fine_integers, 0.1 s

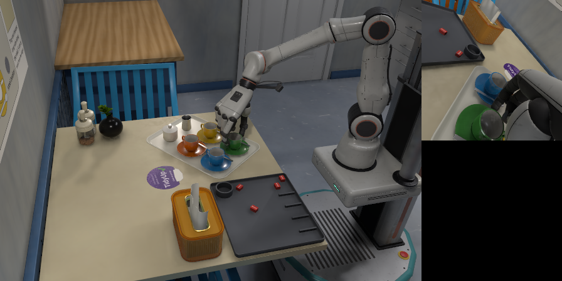R 531 -103 804, 0 0 -100, 84 55 0, 40, tips 21 24 170, 21 109 172, 9 62 104, -14 57 93, -31 55 84. Base. Camera 950 1082 1655, -22 -79 -57, -97 25 3
53061,-10334,80353,14903,27598,-2,3973,2108,2447,17015,2110,10895,17211,881,6204,10436,-1438,5711,9267,-3078,5531,8351,0,0,0

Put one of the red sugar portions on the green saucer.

53014,-10297,82899,14898,27603,-15,4052,2103,2342,17056,2103,10918,17213,882,6189,10578,-1438,5748,9316,-3030,5556,8388,0,2,0
